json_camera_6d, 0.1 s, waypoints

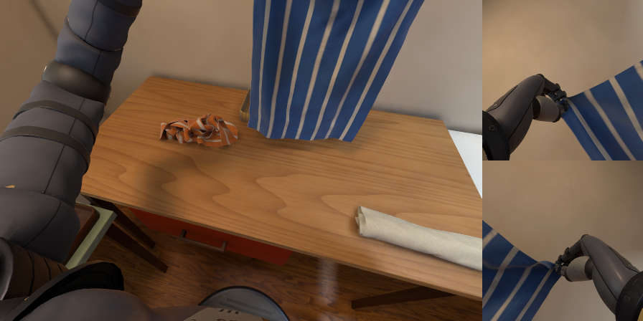R 325 -363 282, -2 -29 96, 0 -96 -29, 0, tips 15 40 125, 21 53 126, 4 50 125, -12 48 122, -27 49 109. L 43 -419 327, 40 -21 89, -29 90 34, 0, tips 17 -46 121, 23 -59 126, 4 -56 125, -12 -52 122, -28 -53 109. Base. Head 15 52. Camera 1411, 0 -62 -79
{"right": {"position": [0.325, -0.363, 0.282], "rotation": [-1.000, 0.009, -0.015, -0.005, -0.956, -0.295], "gripper": 0.000, "thumb": [0.015, 0.040, 0.125], "index": [0.021, 0.053, 0.126], "middle": [0.004, 0.050, 0.125], "ring": [-0.012, 0.048, 0.122], "little": [-0.027, 0.049, 0.109]}, "left": {"position": [0.043, -0.419, 0.327], "rotation": [0.871, 0.390, -0.298, -0.285, 0.897, 0.338], "gripper": 0.000, "thumb": [0.017, -0.046, 0.121], "index": [0.023, -0.059, 0.126], "middle": [0.004, -0.056, 0.125], "ring": [-0.012, -0.052, 0.122], "little": [-0.028, -0.053, 0.109]}, "base": [0.000, 0.000, 0.000], "head": [0.261, 0.907]}

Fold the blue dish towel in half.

{"right": {"position": [0.325, -0.363, 0.282], "rotation": [-1.000, 0.008, -0.014, -0.004, -0.957, -0.289], "gripper": 0.000, "thumb": [0.019, 0.071, 0.110], "index": [0.019, 0.034, 0.118], "middle": [0.005, 0.042, 0.121], "ring": [-0.012, 0.047, 0.122], "little": [-0.028, 0.050, 0.109]}, "left": {"position": [0.043, -0.419, 0.327], "rotation": [0.871, 0.387, -0.302, -0.284, 0.899, 0.332], "gripper": 0.000, "thumb": [0.018, -0.066, 0.112], "index": [0.020, -0.043, 0.119], "middle": [0.004, -0.050, 0.122], "ring": [-0.012, -0.052, 0.122], "little": [-0.028, -0.053, 0.109]}, "base": [0.000, 0.000, 0.000], "head": [0.251, 0.921]}
